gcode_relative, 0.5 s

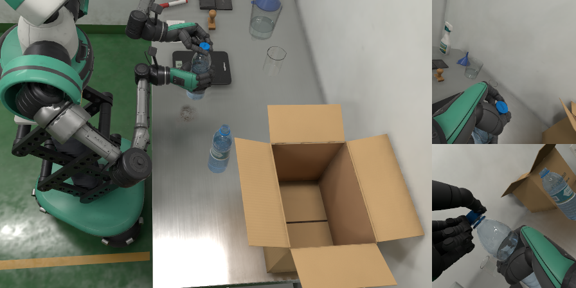R 493 15 172, 79 60 -7, 61 -79 4, 14, tips 15 29 120, 20 61 121, 5 55 119, -12 64 120, -28 71 108. L 476 -18 274, 71 -58 -40, -63 -77 0, 3, tips 17 -37 121, 16 -60 123, 6 -49 64, -10 -42 56, -22 -42 51. Camera 341 -859 1126, 13 51 -85, 99 -9 10

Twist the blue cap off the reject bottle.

T1 G91 G1 X0.0 Y-0.1 Z0.0 A-0.1 B0.0 C-0.3 S0.0
T2 G91 G1 X-5.7 Y5.1 Z0.1 A-0.2 B-0.3 C0.4 S7.9
T2 M100 (thumb) -1.7 37.4 18.0
T2 M100 (index) -7.2 -38.6 19.8
T2 M100 (middle) 0.0 -1.0 1.0
